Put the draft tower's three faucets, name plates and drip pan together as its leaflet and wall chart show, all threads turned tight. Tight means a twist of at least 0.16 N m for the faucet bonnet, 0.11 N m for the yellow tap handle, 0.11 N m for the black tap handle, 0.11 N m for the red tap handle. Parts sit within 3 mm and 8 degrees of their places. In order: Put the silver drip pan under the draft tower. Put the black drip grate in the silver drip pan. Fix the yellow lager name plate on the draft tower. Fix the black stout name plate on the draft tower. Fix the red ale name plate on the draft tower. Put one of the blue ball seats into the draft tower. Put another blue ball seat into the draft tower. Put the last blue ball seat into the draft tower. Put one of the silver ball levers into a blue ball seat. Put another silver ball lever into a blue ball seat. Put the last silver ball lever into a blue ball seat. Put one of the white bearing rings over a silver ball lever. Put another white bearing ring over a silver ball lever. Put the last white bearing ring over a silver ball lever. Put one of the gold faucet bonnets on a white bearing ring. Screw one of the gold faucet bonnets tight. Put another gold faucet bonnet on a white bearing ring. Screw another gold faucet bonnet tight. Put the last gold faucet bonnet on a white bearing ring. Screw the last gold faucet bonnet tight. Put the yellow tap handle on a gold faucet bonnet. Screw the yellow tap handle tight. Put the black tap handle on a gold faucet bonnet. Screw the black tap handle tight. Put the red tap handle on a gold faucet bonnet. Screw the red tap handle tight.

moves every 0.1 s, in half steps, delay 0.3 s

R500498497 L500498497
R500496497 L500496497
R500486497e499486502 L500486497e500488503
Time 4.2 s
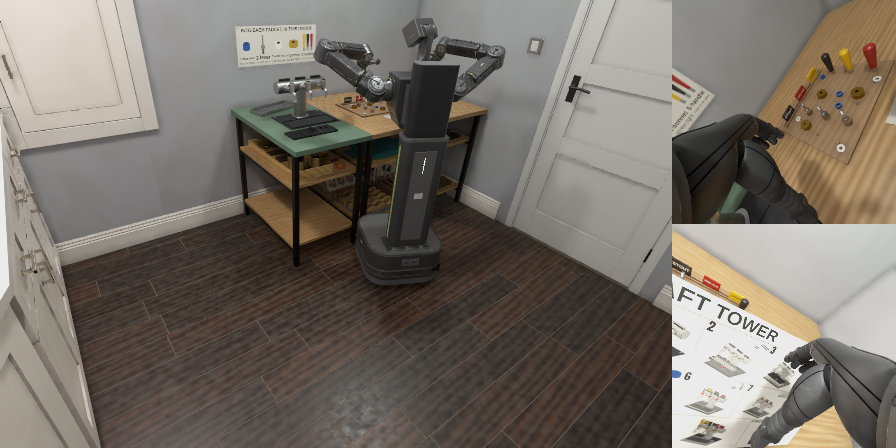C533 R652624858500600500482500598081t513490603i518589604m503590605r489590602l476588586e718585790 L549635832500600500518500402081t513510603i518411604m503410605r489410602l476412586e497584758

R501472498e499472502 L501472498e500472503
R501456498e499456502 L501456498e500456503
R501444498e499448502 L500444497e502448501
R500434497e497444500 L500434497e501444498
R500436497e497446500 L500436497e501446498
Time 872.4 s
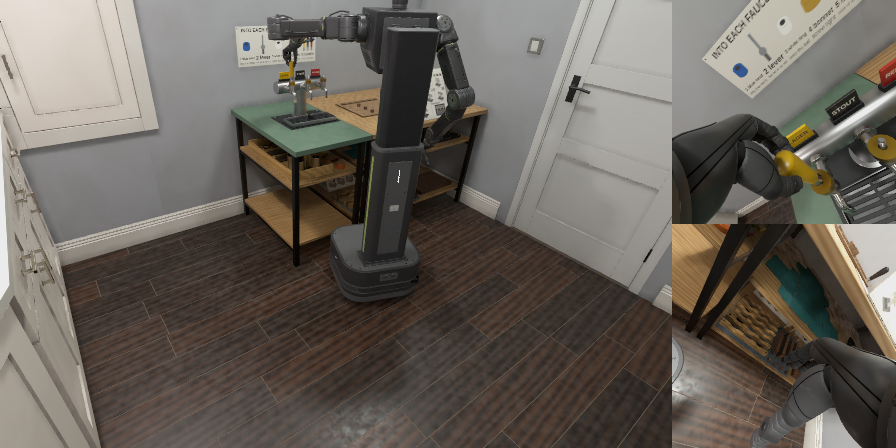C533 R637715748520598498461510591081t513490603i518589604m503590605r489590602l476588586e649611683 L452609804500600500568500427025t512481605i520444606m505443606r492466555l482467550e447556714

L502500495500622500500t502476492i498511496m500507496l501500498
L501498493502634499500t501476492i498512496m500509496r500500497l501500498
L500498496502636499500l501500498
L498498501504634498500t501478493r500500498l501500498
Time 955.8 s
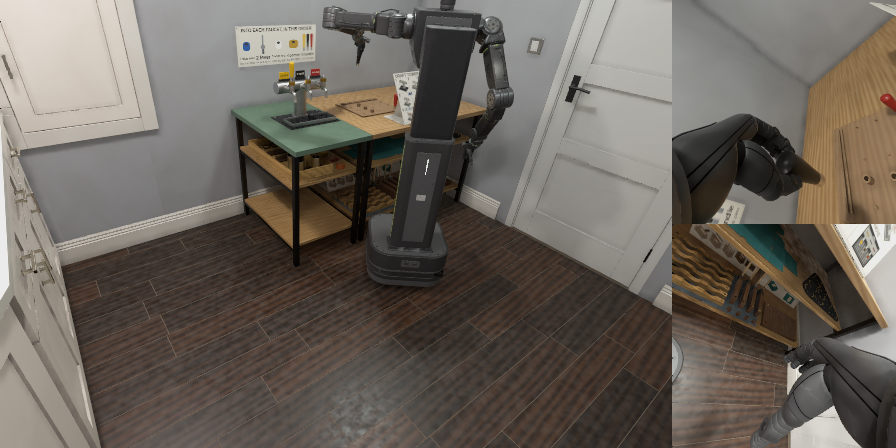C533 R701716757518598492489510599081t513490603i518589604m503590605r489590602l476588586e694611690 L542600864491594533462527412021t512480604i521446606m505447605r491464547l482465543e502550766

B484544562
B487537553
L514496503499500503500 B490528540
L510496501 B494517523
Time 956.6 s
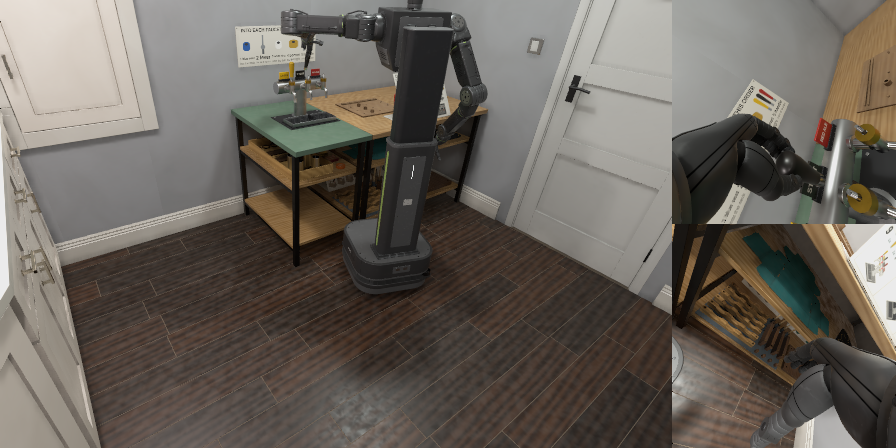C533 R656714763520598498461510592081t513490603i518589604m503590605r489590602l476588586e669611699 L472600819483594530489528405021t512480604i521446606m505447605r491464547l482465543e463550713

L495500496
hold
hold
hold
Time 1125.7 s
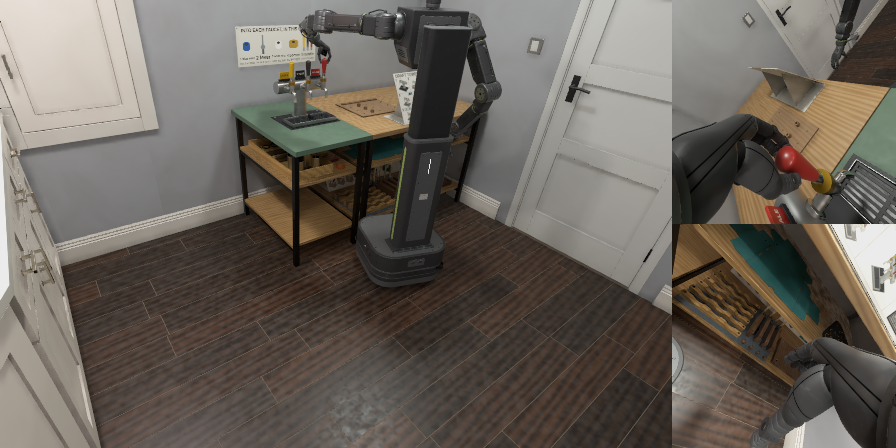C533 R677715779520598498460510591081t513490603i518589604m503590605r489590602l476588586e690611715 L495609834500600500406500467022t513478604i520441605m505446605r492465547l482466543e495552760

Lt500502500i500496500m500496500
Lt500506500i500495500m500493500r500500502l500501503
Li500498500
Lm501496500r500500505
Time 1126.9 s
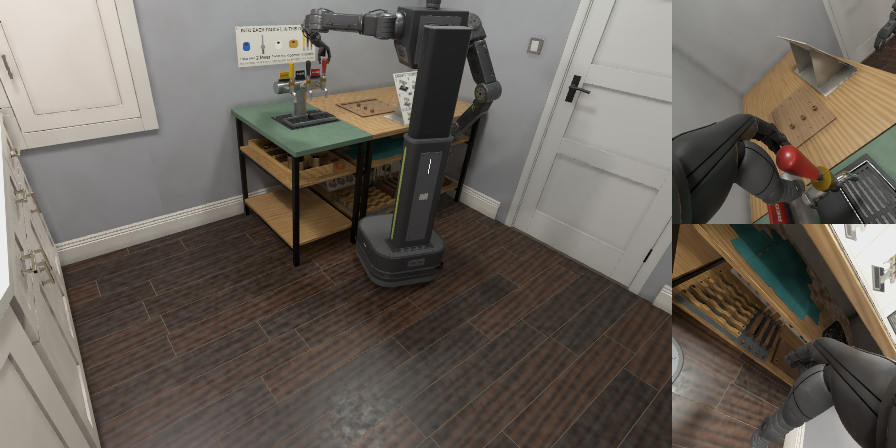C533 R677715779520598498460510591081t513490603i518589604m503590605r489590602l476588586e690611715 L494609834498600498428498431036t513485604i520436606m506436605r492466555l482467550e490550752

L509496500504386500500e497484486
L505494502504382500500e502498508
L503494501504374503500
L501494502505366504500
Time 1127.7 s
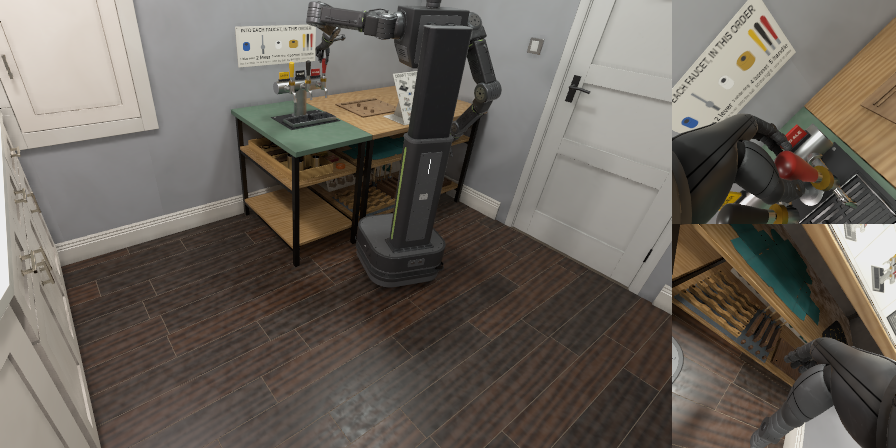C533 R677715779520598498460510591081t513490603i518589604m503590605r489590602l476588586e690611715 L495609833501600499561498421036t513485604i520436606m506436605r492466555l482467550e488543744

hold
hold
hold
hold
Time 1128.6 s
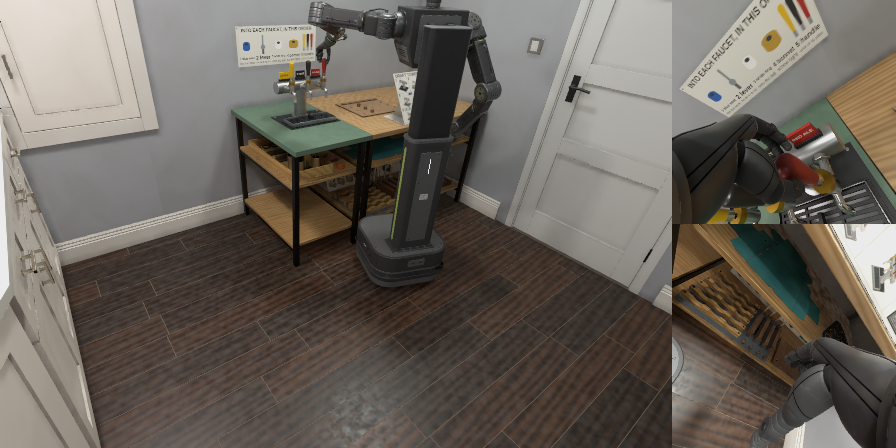C533 R677715779520598498460510591081t513490603i518589604m503590605r489590602l476588586e690611715 L494609834500600500575500434037t513485604i520436606m506436605r492466555l482467550e489544748

L504498495t500495500i500506500m500505500
L504498495
L504498495t500495500i500506500m500505500
L503498496t500496500i500506500m500505500
L503498496500506500500t500496500i500506500
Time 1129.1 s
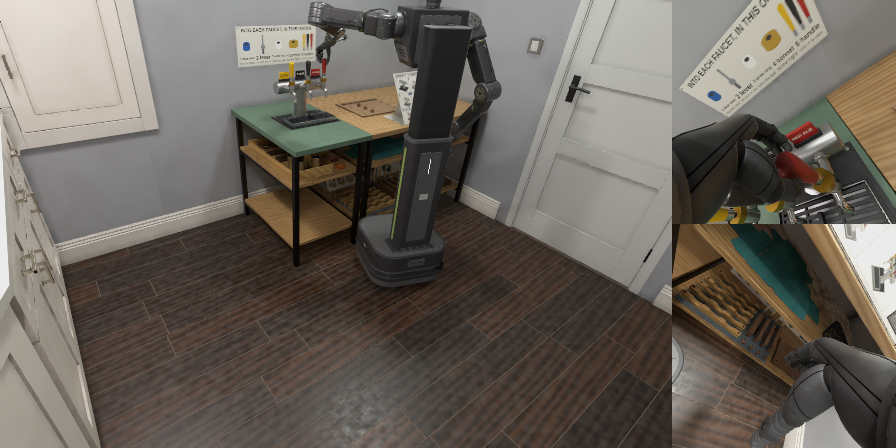C533 R677715779520598498460510591081t513490603i518589604m503590605r490590602l476588586e690611715 L495609834500600500575500434029t513482604i520441606m506440605r492466555l482467550e489544748

L502498499499546498500t500501500i500501499m500505500e492498475
L502500499499590498500t500495499i499504499m500501500
L502500499499618498500t501485496i499508498m500504498r500500498l500500499
L499498498500626500500t501477493i498511497m499507497l500500498
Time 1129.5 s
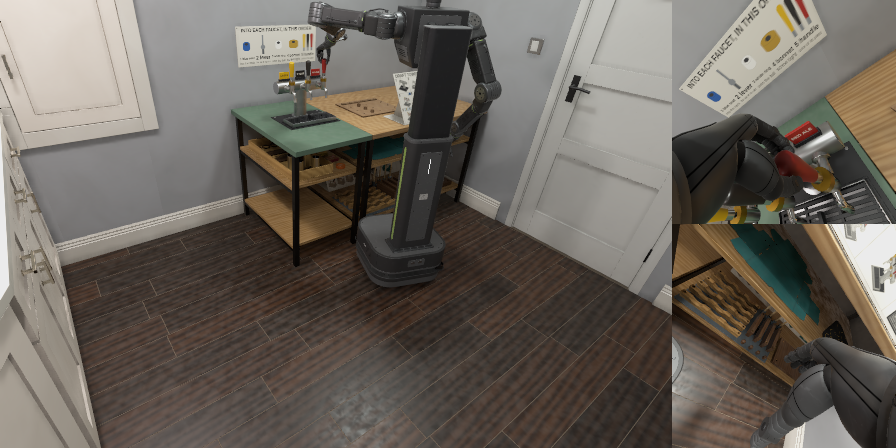C533 R677715779520598498460510591081t513490603i518589604m503590605r489590602l476588586e690611715 L495609833500600500573500432024t513481605i521444606m506444605r492466555l482467550e489544748

L497498499503622501500t501476492i498512496m499509496r500500497l501500498
L496496502504618500500t501477493i498513496m500510496l501500498
L497496504504618498500m500510496r500500498l501500498
L499496503504626498500r500500498l500500498e512530545
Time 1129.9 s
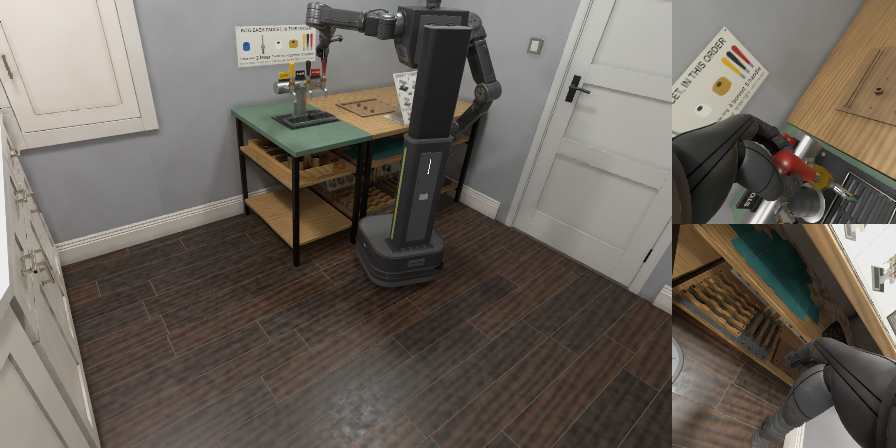C533 R677715779520598498460510591081t513490603i518589604m503590605r489590602l476588586e690611715 L495609833500600497517497401022t513479604i520445606m505445605r492466554l482467548e487544741

L504496503503636496500r500500498l500500498
L505496502504642495500
L507496501503630494500r500500498l500500498
L509496500503588494500
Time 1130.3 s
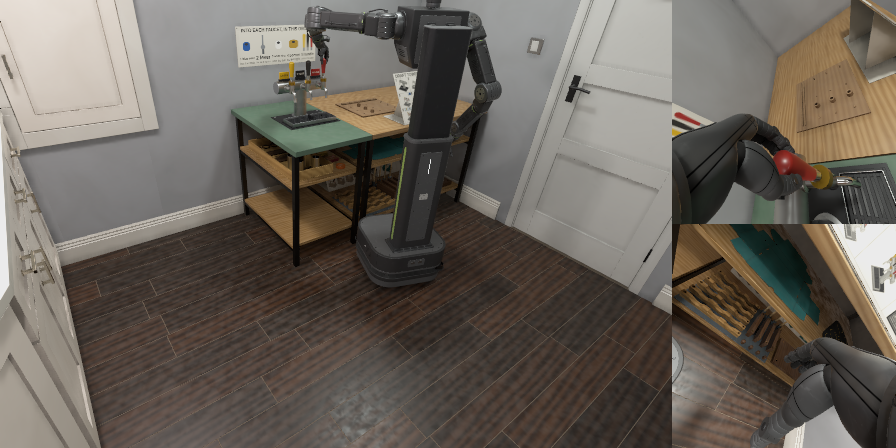C533 R677715779520598498460510591081t513490603i518589604m503590605r489590602l476588586e690611715 L494609833498600498449497414021t513479604i521445606m505445605r492466551l482467546e487548743

L508496498501546497500
L507496496500516500500r500499498l500499499
hold
hold
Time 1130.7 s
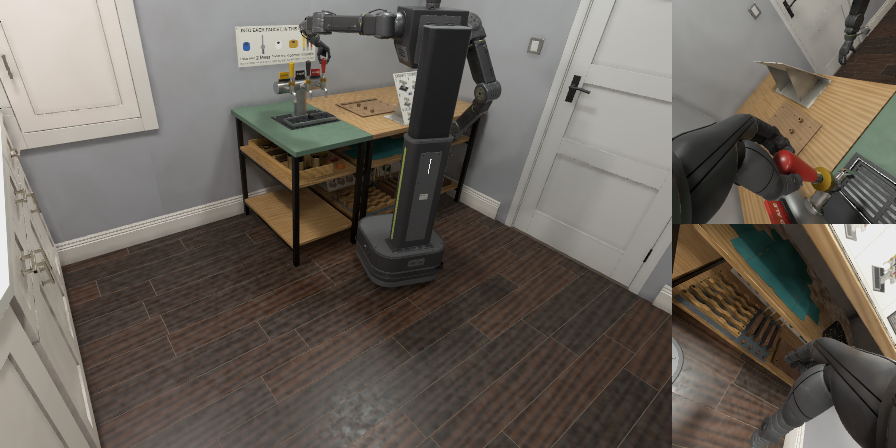C533 R677715779520598498460510591081t513490603i518589604m503590605r489590602l476588586e690611715 L494609834500600500407500463021t513479604i521445606m505445605r492466549l482467544e494553758

hold
Lr499499499l500499500
hold
L504496498
hold
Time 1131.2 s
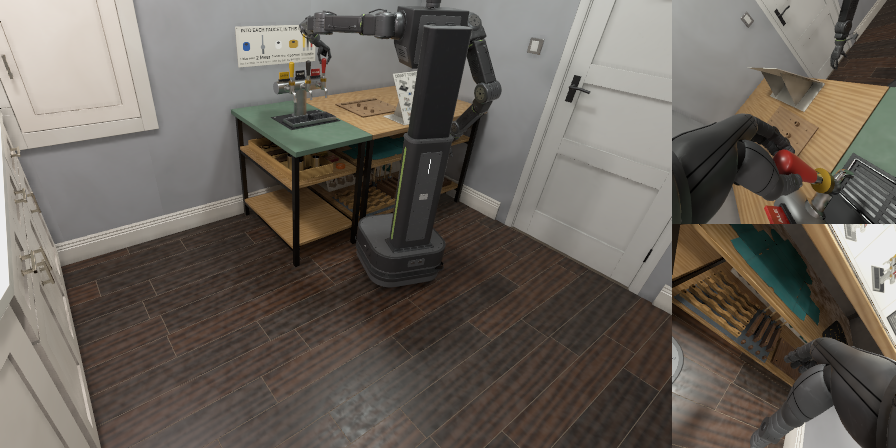C533 R677715779520598498460510591081t513490603i518589604m503590605r489590602l476588586e690611715 L495609834500600500406500467021t513479604i521445606m505445605r492465547l482466543e495554760

hold
Lt500485496i498509497m500507497
Lt500496499i500502499m500502499
Lt500501500i500499500m500499500
Lt500501500i500499500m500499500
Lt500501500i500498500m500498500
Lt500502500i500497500m500498500
L502498499t500506500i500492500m500493500r500500501l500500501
Lt500505500m500494500r500501505l500500503
Lt500503500i499496500r500501504l500501503
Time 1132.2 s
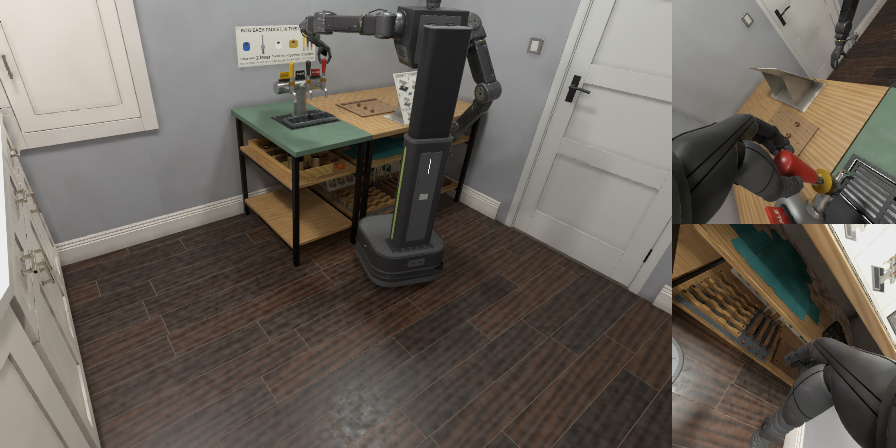C533 R677715779520598498460510591081t513490603i518589604m503590605r489590602l476588586e690611715 L495609834500600500406500467027t513481604i521443606m505442605r491464547l482465543e495554760

Ll501502505
L501498497500486500500t500499500r500502503l501502503e492492488
L501498497500444500500l501501502
L499498498500402500500r500501502l500500502
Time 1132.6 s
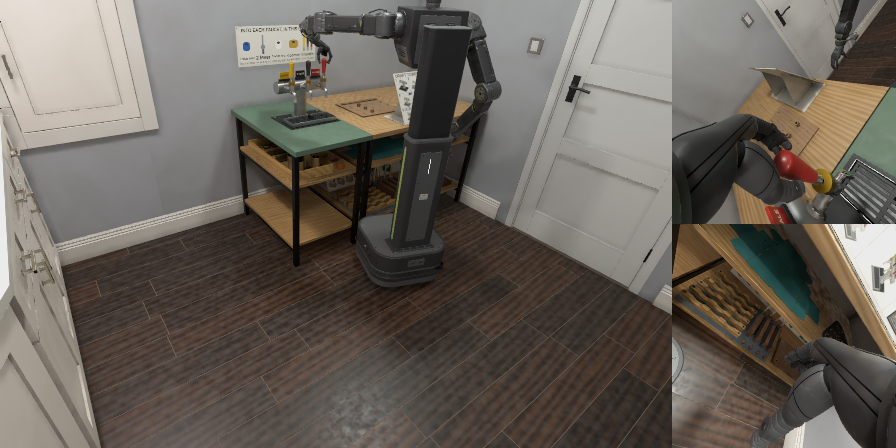C533 R677715779520598498460510591081t513490603i518589604m503590605r489590602l476588586e690611715 L495609834500600500406500467038t513486604i521436606m505436605r491465551l481465545e495554760

L500498496501372502500r500500502e453468396
L500496496503364501500
L505496497504368498500r500499501
L508496498505378497500r500499501
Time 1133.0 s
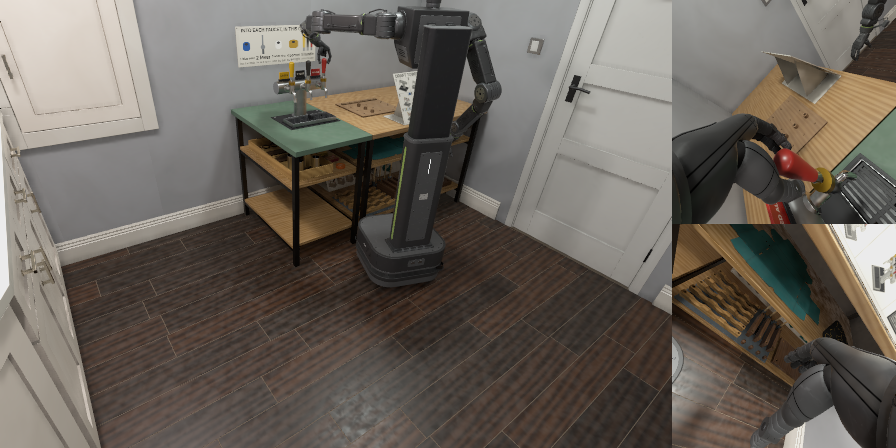C533 R677715779520598498460510591081t513490603i518589604m503590605r489590602l476588586e690611715 L494610834499600498423498436037t513485604i520436606m505436605r491467554l482467549e489550749

L509496500504382498500e494482476
L507496501504382500500e499500498
L504494503505376502500
L502494504505368504500
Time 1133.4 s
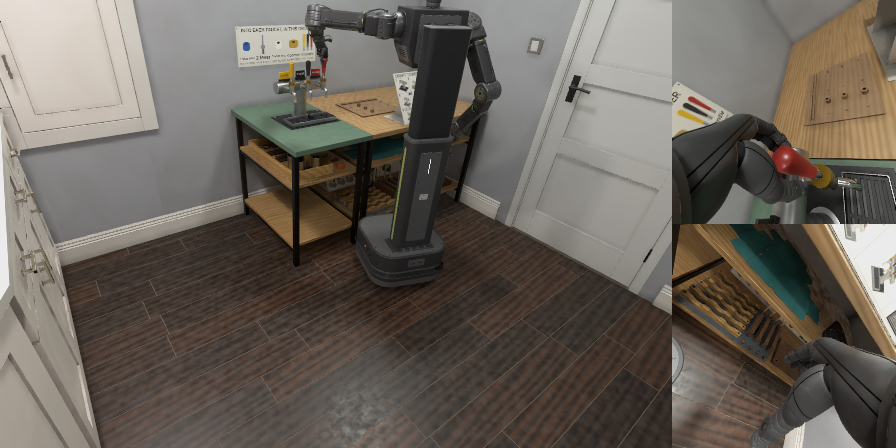C533 R677715779520598498460510591081t513490603i518589604m503590605r489590602l476588586e690611715 L494610833499600497480497402037t513485604i520436606m505436605r491466555l482467550e487545741

L499494503505382504500e520494560
L501494502505422504500
hold
hold
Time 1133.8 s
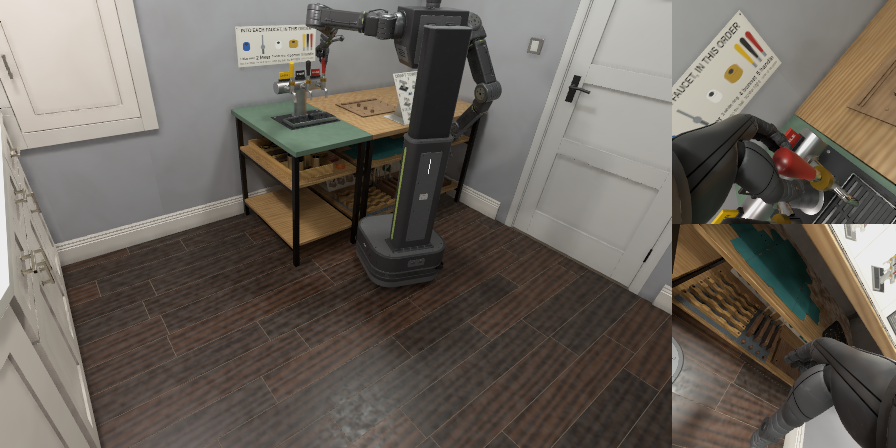C533 R677715779520598498460510591081t513490603i518589604m503590605r489590602l476588586e690611715 L495609833501600498549498413037t513485604i520436606m505436605r491466555l482467550e487545743

hold
hold
hold
hold
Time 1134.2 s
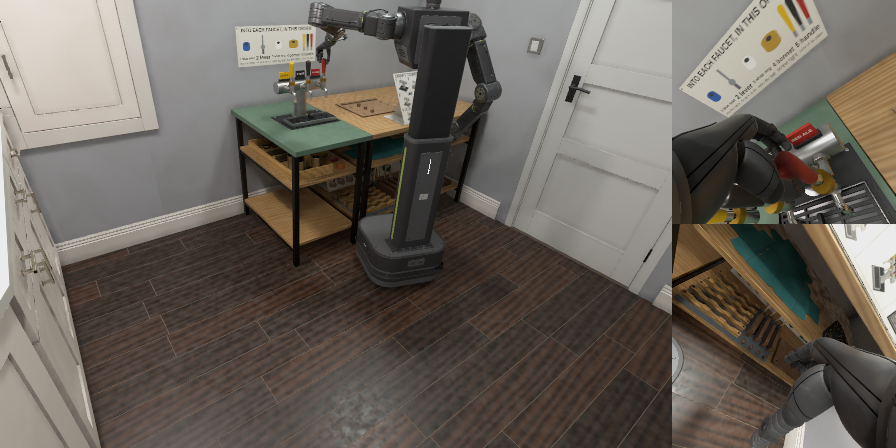C533 R677715779520598498460510591081t513490603i518589604m503590605r489590602l476588586e690611715 L495609834500600501575501434037t513485604i520436606m505436605r491466556l482467550e489544748

hold
L501500497
hold
hold
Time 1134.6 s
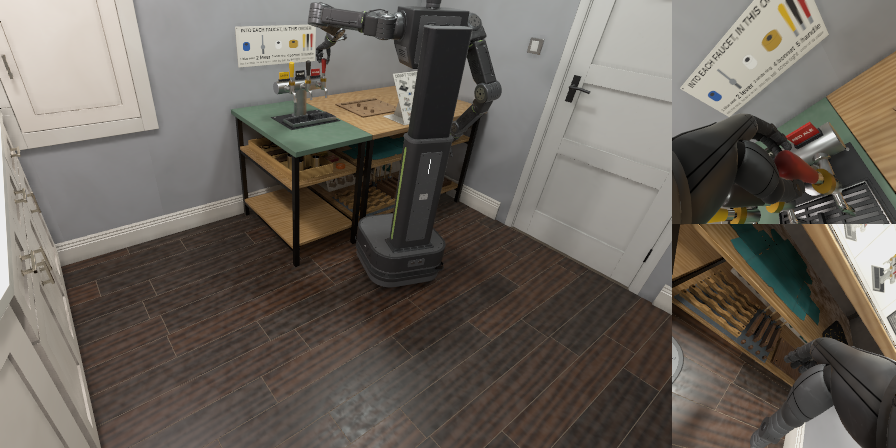C533 R677715779520598498460510591081t513490603i518589604m503590605r489590602l476588586e690611715 L494609834500600500575501434037t513485604i520436606m505436605r491466556l482467550e489544748

hold
hold
Le504486507
L504498498e506472512
Le509458513
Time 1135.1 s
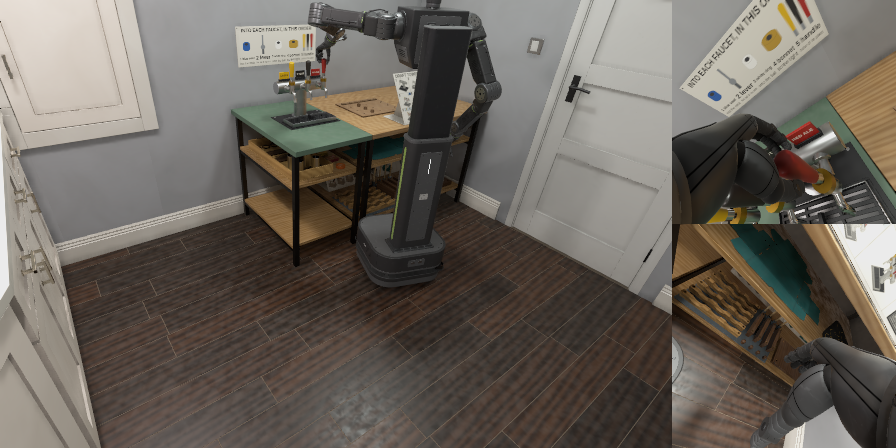C533 R677715779520598498460510591081t513490603i518589604m503590605r489590602l476588586e690611715 L494609834500600500575501434037t513485604i520436606m505436605r491466556l482467550e489545748

Le511454512
hold
hold
hold
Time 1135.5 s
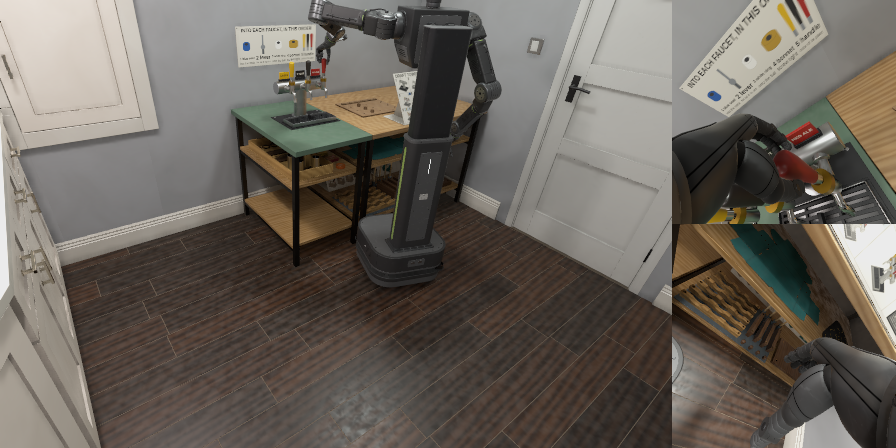C533 R677715779520598498460510591081t513490603i518589604m503590605r489590602l476588586e690611715 L495609834500600500575501434037t513485604i520436606m505436605r491466556l482467550e490539750

hold
L499498498497498499500t500498500i500503500m500502500
L499496498t500495500i500506500m500505500
L502496499i500506500
